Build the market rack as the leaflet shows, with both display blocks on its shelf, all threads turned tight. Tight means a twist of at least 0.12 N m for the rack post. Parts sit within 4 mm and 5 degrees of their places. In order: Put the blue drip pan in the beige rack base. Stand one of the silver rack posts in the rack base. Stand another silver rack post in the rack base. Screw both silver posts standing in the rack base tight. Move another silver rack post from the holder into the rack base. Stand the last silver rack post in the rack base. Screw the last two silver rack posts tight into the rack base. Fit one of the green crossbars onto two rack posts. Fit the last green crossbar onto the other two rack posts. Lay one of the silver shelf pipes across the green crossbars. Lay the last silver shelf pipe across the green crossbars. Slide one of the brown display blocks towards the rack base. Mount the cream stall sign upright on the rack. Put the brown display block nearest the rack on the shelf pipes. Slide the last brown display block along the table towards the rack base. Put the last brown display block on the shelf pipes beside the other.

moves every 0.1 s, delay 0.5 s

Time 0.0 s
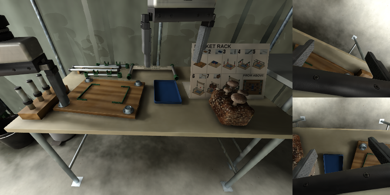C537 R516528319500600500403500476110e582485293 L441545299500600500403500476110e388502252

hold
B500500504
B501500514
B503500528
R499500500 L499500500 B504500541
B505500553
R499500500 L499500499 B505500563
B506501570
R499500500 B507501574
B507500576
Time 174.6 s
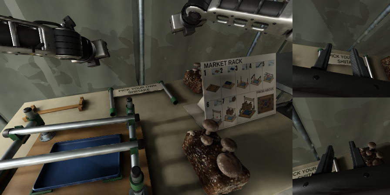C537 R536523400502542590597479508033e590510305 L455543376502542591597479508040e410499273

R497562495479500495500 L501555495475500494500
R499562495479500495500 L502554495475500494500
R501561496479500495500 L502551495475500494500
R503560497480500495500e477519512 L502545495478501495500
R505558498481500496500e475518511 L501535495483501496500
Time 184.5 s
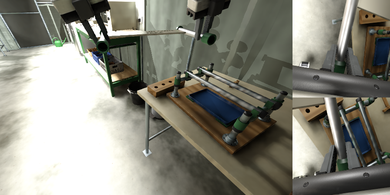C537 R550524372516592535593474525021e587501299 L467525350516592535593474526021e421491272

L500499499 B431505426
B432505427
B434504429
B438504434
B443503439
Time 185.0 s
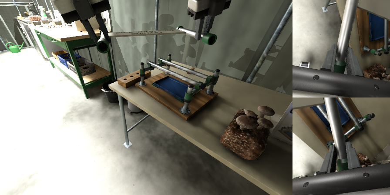C537 R550524372516592535593474525021e588501297 L468524350516593535593475526021e422491271

B450503446
R498500501 B457502454
L498500500 B466501463
B475501473
B486500484
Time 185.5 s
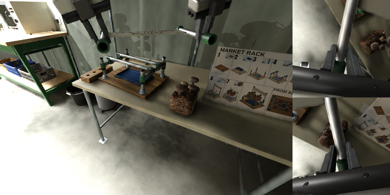C537 R550524372516592535593474525021e588501298 L468524350516592535593475525021e422491272

R498500501 L498500501 B496500493
B508500490
B520500477
L501501501501502500500 B532499461
R502501502500500501500 B542498447
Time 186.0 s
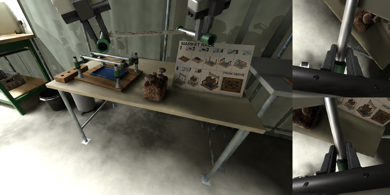C537 R550524372516592535593474525021e586501303 L468524350516592535593475526021e420491273

R502501501 L502500501 B550497437
B556496431
B559496428
B558496428
B554496431
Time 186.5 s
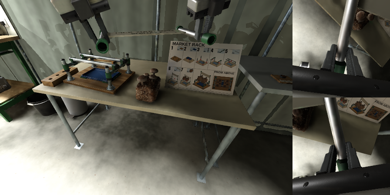C537 R550524372516592535593474525021e587501304 L467524350516592535593474525021e420491277

B549497438
B541498448
B531499461
B519499476
R499498499 L499498498
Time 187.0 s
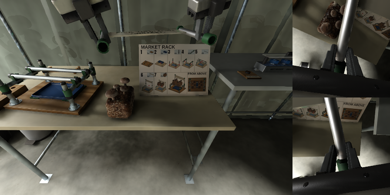C537 R550524372516592535593474525021e587501303 L468525350516592535593475525021e421491277

R498498499 L498499498
hold
hold
hold
hold
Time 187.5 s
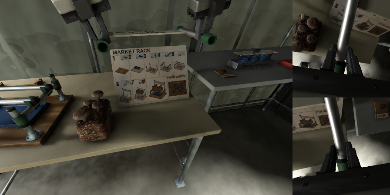C537 R550524372516592535593474525021e585501303 L468525350516592535593475525021e420491272

R500501499500500500500 L500502499500501500500
R503512494 L503512495
R507525489 L507525491
R511536485500501501500 L510535488501502501500
R512542483 L511541486e489506499
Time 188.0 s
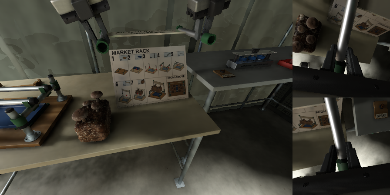C537 R550524372516592535593474525021e585501303 L467524350516592535593474525021e419491273

R512545482500501500500 L511545484500502500500e491506499
R512545481 L511545484500502500500e493507501
R512545481 L511544485e495509504
R512545482500501500500 L511544485500502500500e498509505
R511545482 L511544485500502500500
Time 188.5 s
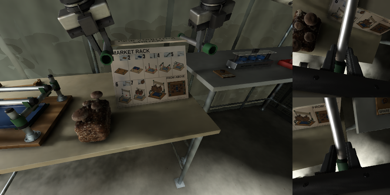C537 R553536367517592535594474524021e596508300 L470536346516592535594475524021e414494272

R511545482500501500500 L511545485
R511545483e515515487 L511545486500502500500
R511546483 L511545487
R510546485500501501500 L510545488500502500500e510511511
R508546486 L508545489
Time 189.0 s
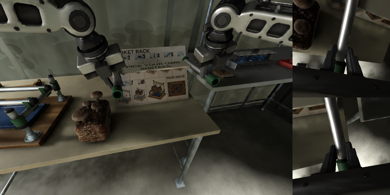C537 R559560357517592535594474522021e608519294 L476561338517592535594475522021e412498274

R506540489 L506541492
R504533492 L504533495501502500500
R502519496500500501500 L502518497
L501506499
hold
